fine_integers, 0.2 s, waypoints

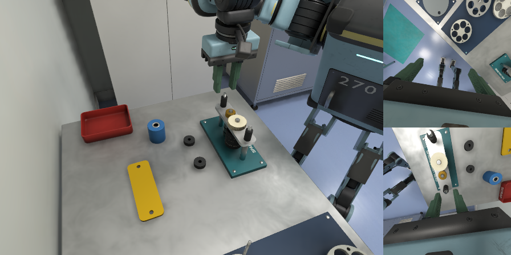R 410 -296 149, 1 0 -100, 86 -50 1, 30. L 483 130 216, 0 0 -100, 0 -100 0, 110. Base. Camera 837 -53 491, -55 -44 -71, -63 77 1
41025,-29644,14931,27204,15613,95,3009,48251,13011,21619,31415,12,2,11000,0,0,0

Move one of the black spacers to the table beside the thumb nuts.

40628,-29624,14912,27236,15635,43,3009,48268,13010,21617,31419,12,6,11000,11,4,1
